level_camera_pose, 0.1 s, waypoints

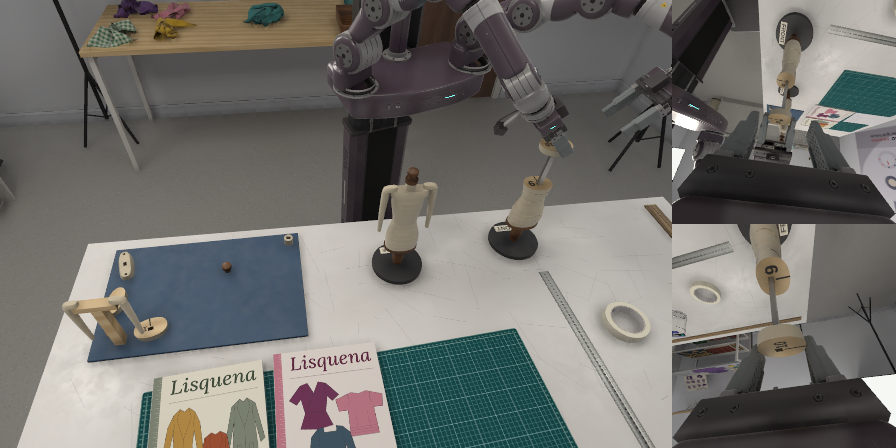R 535 618 843, 67 74 8, -12 0 99, 56. L 656 565 857, -67 74 -8, 13 1 -99, 67. Base. Camera 975, 1 73 68, 100 -1 0
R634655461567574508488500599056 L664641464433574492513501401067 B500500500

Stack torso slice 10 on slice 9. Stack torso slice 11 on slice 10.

R634667461567574506490501599047
